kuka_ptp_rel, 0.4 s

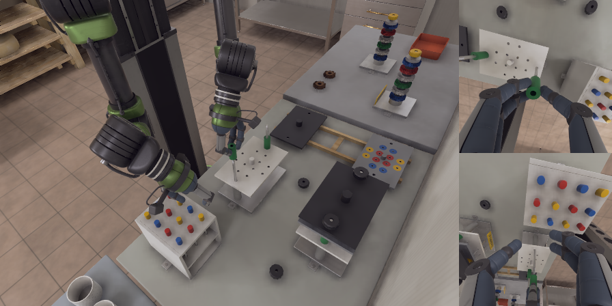R joints 30 -3 135 39 -103 158, 403 -295 243, -2 25 -97, -96 -27 -5, 44, tips 0 -31 145, 12 30 147, -12 30 147. L joints -45 13 119 21 -100 154, 377 -123 250, -1 4 -100, 17 -98 -4, 11, tips 0 14 145, 12 -15 146, -12 -14 147. Torso joints 670. Base. Camera 750 -504 800, -48 48 -73, 77 64 -9

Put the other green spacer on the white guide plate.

R: GRIP(43.6)
L: PTP_REL {A1 -0.03, A2 -0.41, A3 -0.50, A4 -0.07, A5 0.87, A6 -0.31}
L: GRIP(0.0)
L: SET_index({index_x 0.0, index_y 0.4, index_z -0.9})
L: SET_middle({middle_x 0.0, middle_y 1.0, middle_z -1.2})
